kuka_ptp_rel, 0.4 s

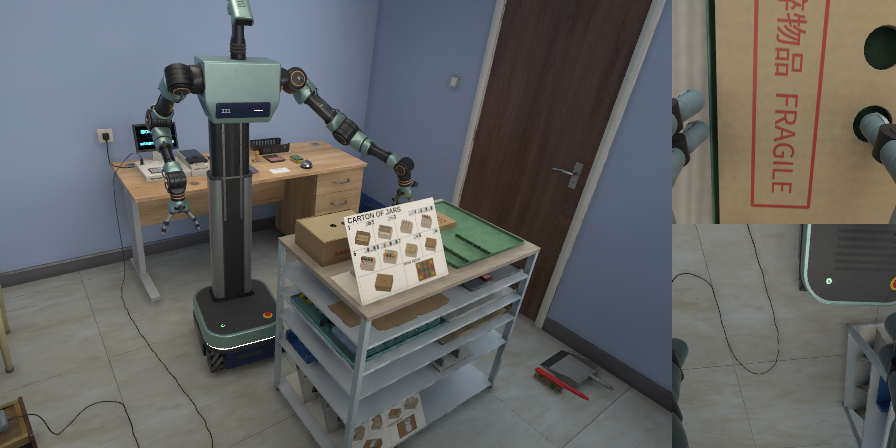R joints -52 11 113 8 -60 -90, 97 -278 802, 0 1 -100, -9 100 1, 126, tips 0 -75 146, 12 74 147, -12 74 147. L joints 21 44 44 29 -71 161, 422 689 906, -3 24 -97, 99 14 0, 104, tips 0 61 145, 12 -60 147, -12 -60 146. Torso joints 886. Base. Camera 1911 -539 1751, -78 45 -45, 46 88 9

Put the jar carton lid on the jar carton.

R: PTP_REL {A1 0.00, A2 -0.08, A3 0.04, A4 -0.09, A5 -0.05, A6 -0.02}
L: PTP_REL {A1 2.04, A2 -1.24, A3 -4.09, A4 -1.73, A5 2.19, A6 -1.28}
L: GRIP(90.1)
L: SET_thumb({thumb_x 0.0, thumb_y -1.8, thumb_z 0.5})
L: SET_index({index_x 0.0, index_y 2.5, index_z -0.1})
L: SET_middle({middle_x 0.0, middle_y 1.5, middle_z 0.4})
